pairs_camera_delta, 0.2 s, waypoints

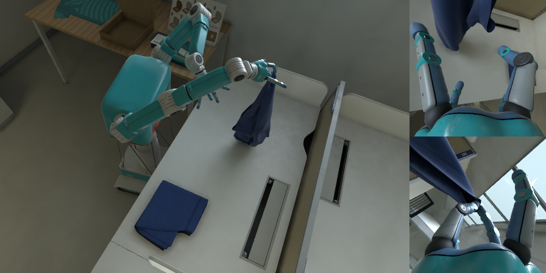R 286 -265 1119, 80 -10 59, 41 -63 -66, 0, tips 0 -4 124, 75 0 121, 0 5 121, -83 0 119. L 47 -188 1369, 46 82 34, 28 23 -93, 90, tips 0 52 123, 92 0 112, 0 -51 123, -92 0 112. Base. Camera 1392, 7 -55 -84

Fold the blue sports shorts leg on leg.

R: position x=+0 y=+0 z=-1 rotation rx=+0.1 ry=+0.1 rz=+0.0 thumb thumb_x=+0 thumb_y=+32 thumb_z=-29 index index_x=+0 index_y=+0 index_z=+0 middle middle_x=+0 middle_y=-37 middle_z=-39 ring ring_x=-2 ring_y=+0 ring_z=-1 | L: position x=-1 y=-1 z=+0 grip=+1 thumb thumb_x=+0 thumb_y=+0 thumb_z=+0 index index_x=+4 index_y=+0 index_z=-4 middle middle_x=+0 middle_y=+0 middle_z=+0 ring ring_x=-4 ring_y=+0 ring_z=-4 | base forward=+0 left=+0 turn_left=+0.0
